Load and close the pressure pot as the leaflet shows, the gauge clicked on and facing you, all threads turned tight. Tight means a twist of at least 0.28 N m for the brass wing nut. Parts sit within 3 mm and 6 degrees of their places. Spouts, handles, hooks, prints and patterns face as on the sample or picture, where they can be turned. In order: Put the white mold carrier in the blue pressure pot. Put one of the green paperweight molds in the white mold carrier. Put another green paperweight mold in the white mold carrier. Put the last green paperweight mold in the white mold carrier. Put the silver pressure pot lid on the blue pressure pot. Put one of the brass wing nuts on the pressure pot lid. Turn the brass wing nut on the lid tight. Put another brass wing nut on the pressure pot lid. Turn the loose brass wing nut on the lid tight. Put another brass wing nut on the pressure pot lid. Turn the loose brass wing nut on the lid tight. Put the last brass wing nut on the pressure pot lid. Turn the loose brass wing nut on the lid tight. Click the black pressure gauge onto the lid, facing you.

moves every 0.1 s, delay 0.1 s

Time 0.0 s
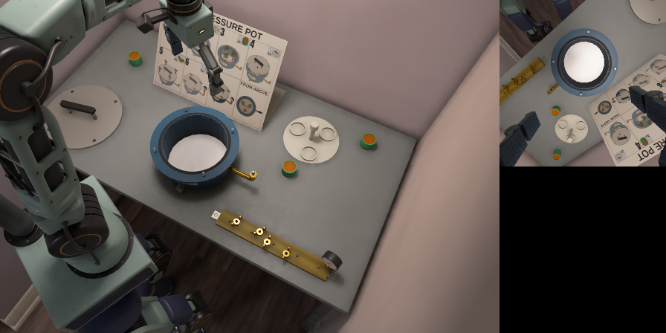C562 R468670401500600500438500578138e426585326

hold
R500496500
R500490500
R507487501
R517488503500501500500
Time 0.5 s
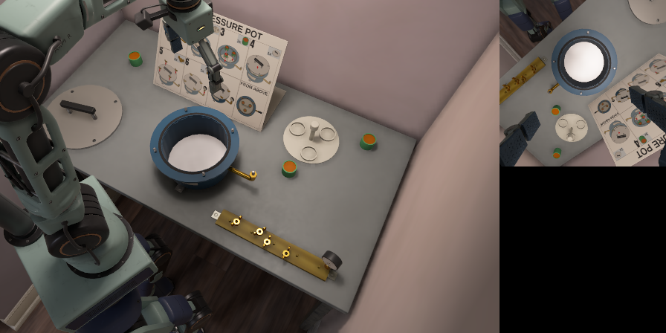C562 R469667401500600500438500578138e426585325

R528501507
R536519508500502500500
R540531509500502500500
R540533509500502500500
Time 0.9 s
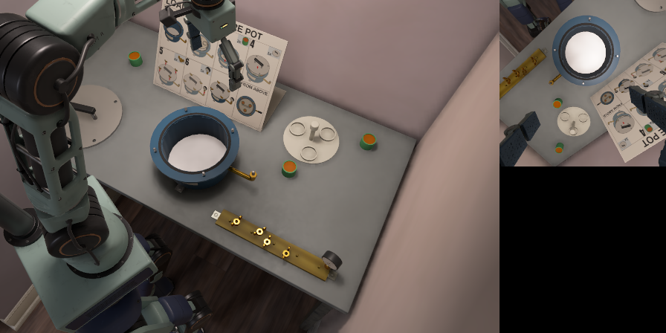C562 R483673405500600500440500580138e438588331

R539533509
R540533509501502499500
R540533509501502499500
R540533509501502499460
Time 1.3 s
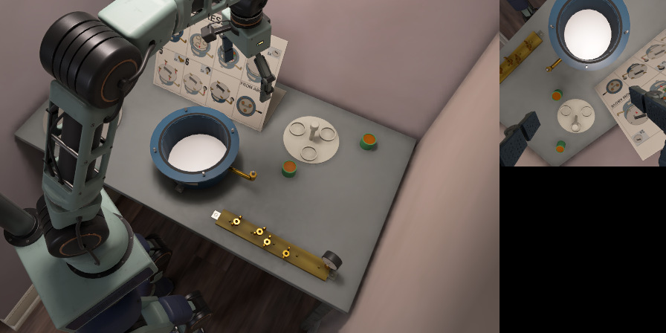C562 R500687408500600499442500582138e452595338

R540533509501502500460
R540533509500502500460
R541533509500502499460
R540533509501502499460
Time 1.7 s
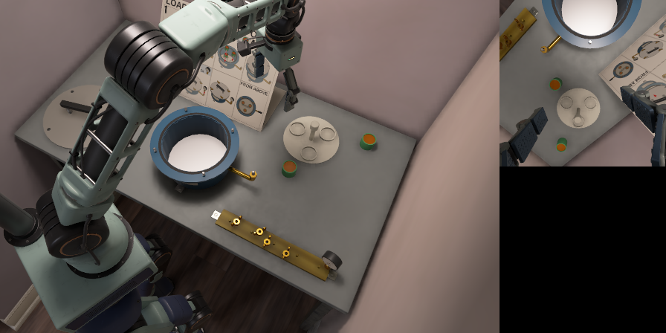C562 R518701413499600499445500583105e466607346

R540532509501502499460
R541532509501502499460
R540533509501502499472
R539533509
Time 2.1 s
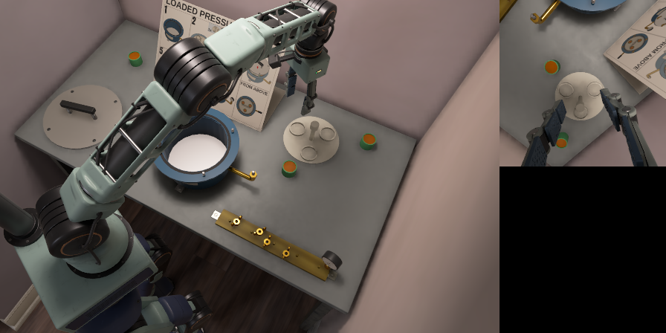C562 R535716416499600500447500585048e478622354

R536533508500502499500
R529534507
R519529505501501499500
R509521502
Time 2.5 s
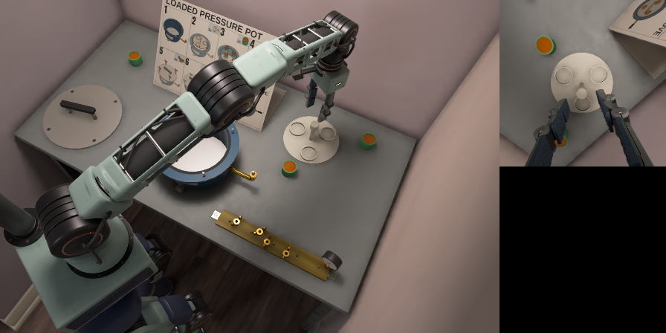C562 R547730419499600499449500586048e486640360

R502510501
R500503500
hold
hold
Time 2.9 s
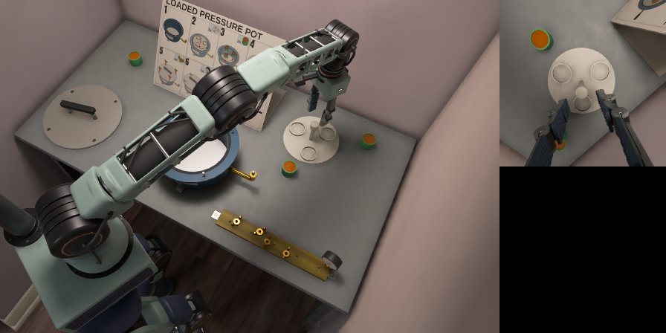C562 R548733419500600500449500586048e486641360

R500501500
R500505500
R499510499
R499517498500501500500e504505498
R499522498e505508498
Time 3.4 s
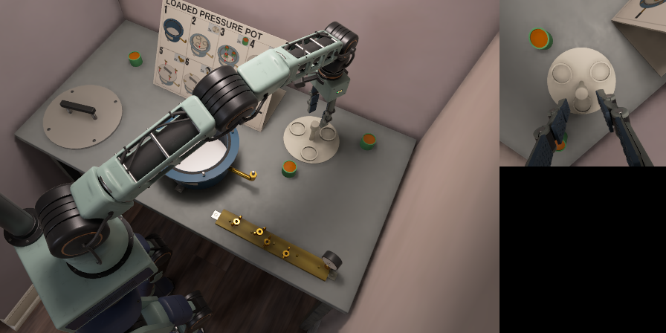C562 R548735419500600500449500586048e487642360

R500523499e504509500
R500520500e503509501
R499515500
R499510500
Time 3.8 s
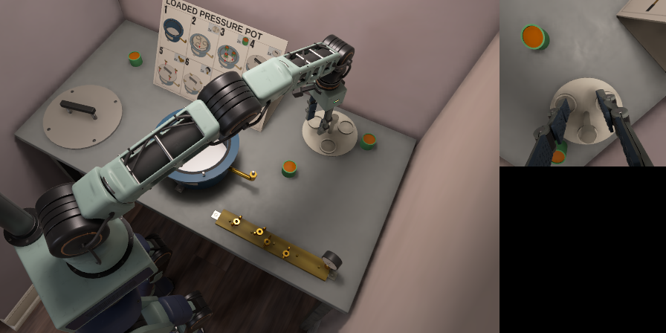C562 R547745418500600500450500586048e488646360

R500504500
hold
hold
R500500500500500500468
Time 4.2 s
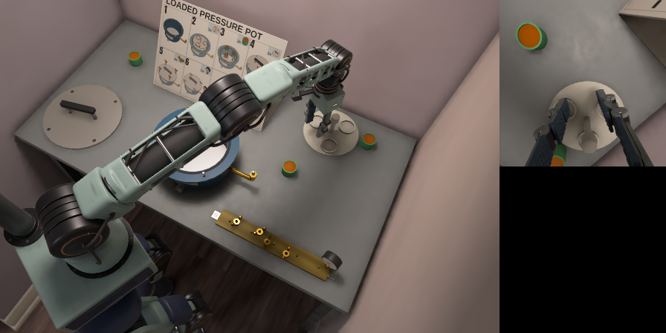C562 R547747418500600500450500586048e489646360

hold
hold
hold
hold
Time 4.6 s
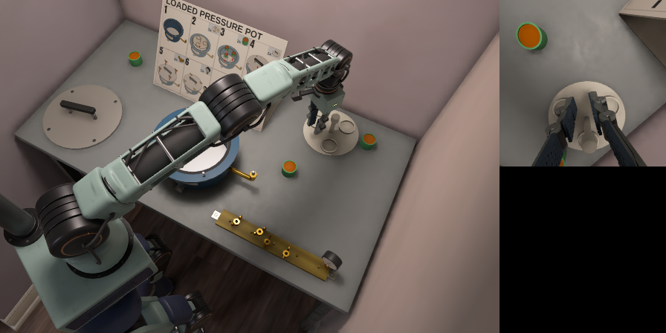C562 R547747418500600500450500586016e489647360

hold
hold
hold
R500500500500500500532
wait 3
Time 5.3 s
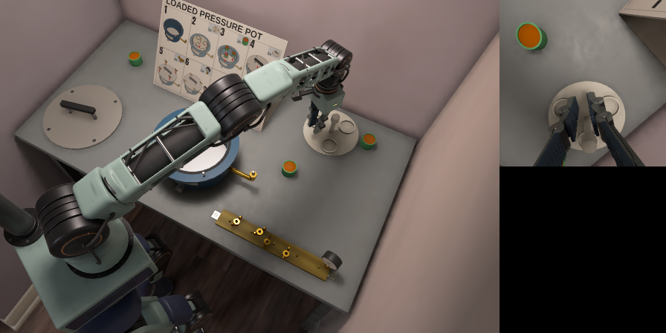C562 R547747418500600500450500586027e489647360

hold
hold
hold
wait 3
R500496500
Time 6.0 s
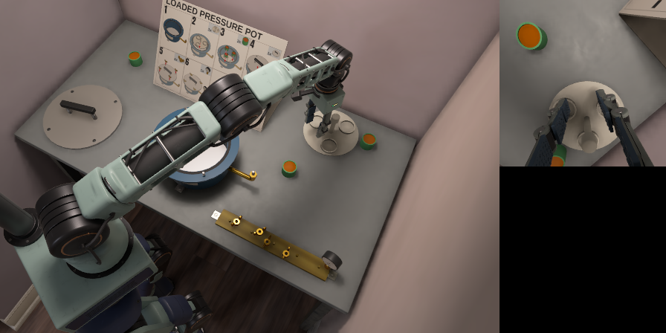C562 R547747418500600500450500586048e489647360

R500489500
R500481500
R500475500
R500474500
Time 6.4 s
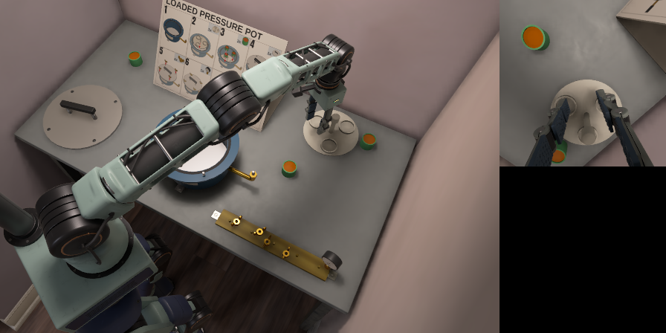C562 R547739418500600500450500586048e487643359

R500478500
R500487500
R500494500
hold
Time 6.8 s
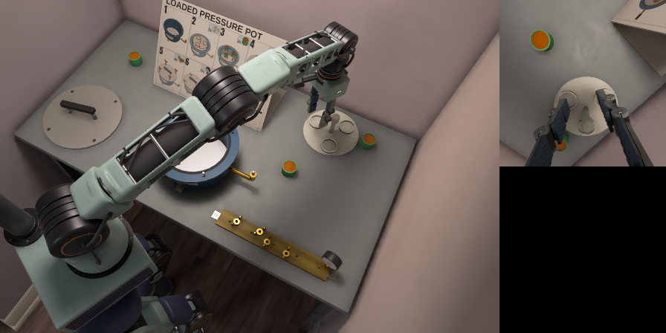C562 R547733418500600500450500586048e486640359

R500500500
hold
R503501501500500499500
R507503503501500497500
R514505505503500495500
R520508508504500492500
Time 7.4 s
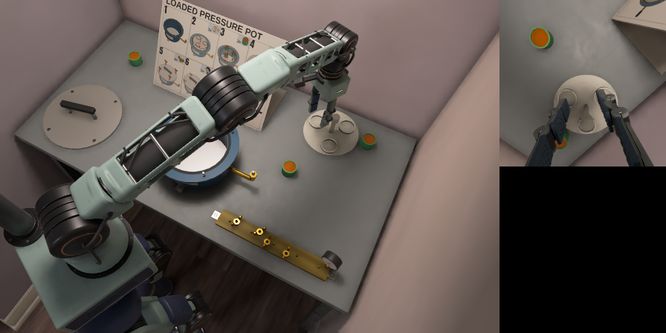C562 R549734419503600501449500586048e487641359

R525510509505500491500
R525510510506500491500
R522510507505500491500
R514512505504500492500
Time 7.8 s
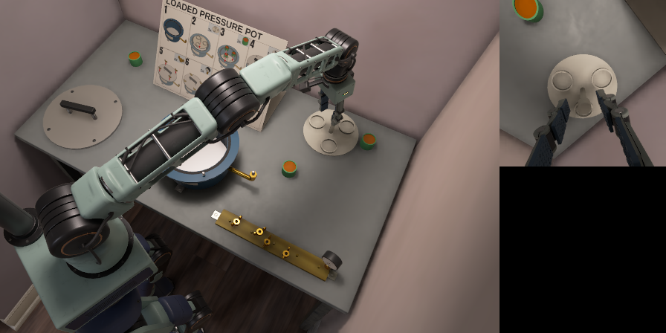C562 R559738423515598509449500586048e488643359

R507514505503500495500
R505515503
R504515502
R503512501
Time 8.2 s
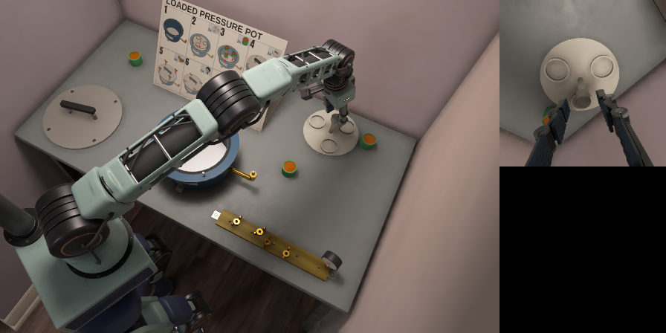C562 R563744425521597512449500586048e488646360

R501507501
R500503500
R500501500
hold
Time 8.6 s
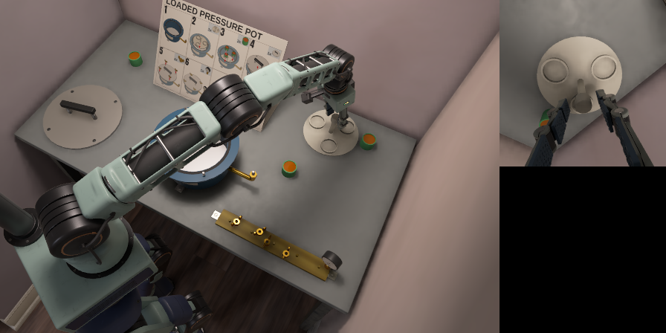C562 R563747425521597512449500586048e489647361

R500500500500500500468
hold
hold
hold
hold
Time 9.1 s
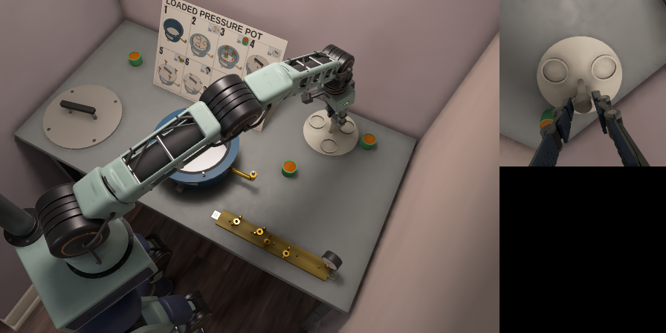C562 R563746425521597512449500586025e489647361

hold
hold
hold
hold
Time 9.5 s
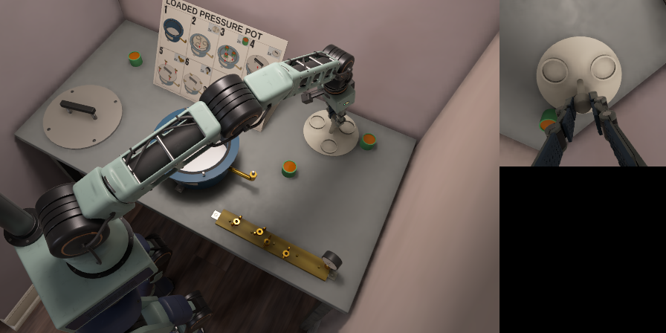C562 R563747425521597512449500586025e489647361

hold
R500493500
R500484500
R497468499
R493456498500501500500
R483450496500502500500
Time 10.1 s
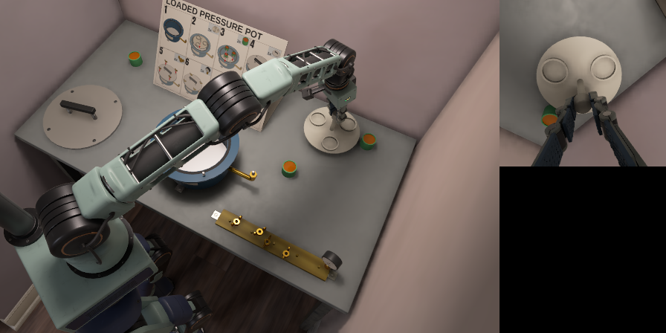C562 R562738425521597512450500586025e486639359

R473454494500503500500e482455487
R462463491499504500500e476452485
R454472489499504500500
R448480489500503501500
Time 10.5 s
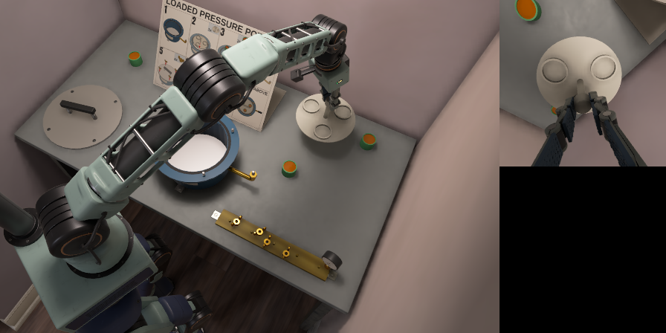C562 R550720422522597511454500589025e476619353

R447485488500503501500
R447488487499504501500
R446489487499504501500
R446489488499504501500
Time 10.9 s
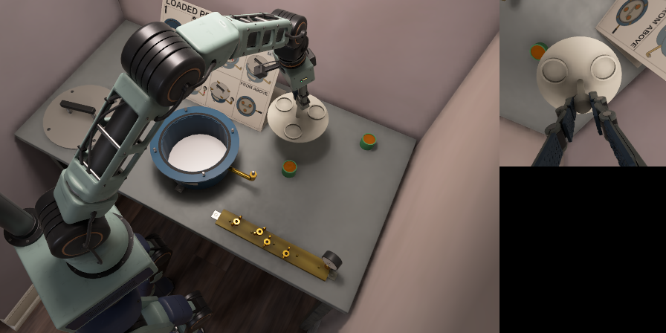C562 R527713416523597510459500591025e460603347

R447488488499503501500
R446488487499503501500
R446488487500504501500
R446488488500504501500
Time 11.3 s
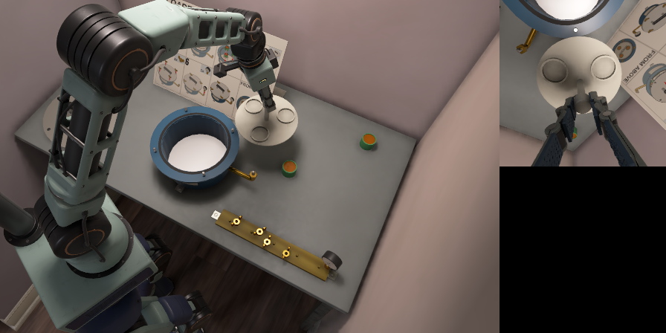C562 R504708410523597509464500593025e444593341

R446488488499504501500
R446488488499503501500
R446489488499503501500
R446492488500504500500
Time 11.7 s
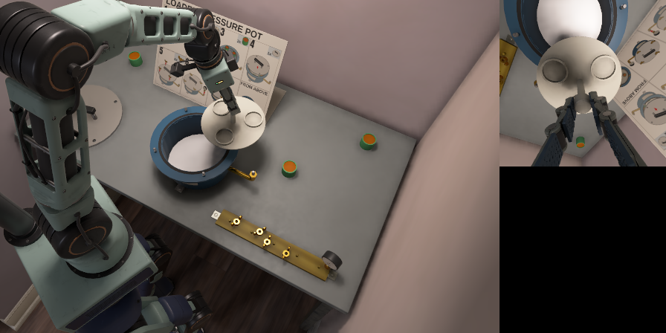C562 R481703405523597508469500595025e429587332

R449498488500504500500
R458513490499503501500
R472528494499503501500
R486529498
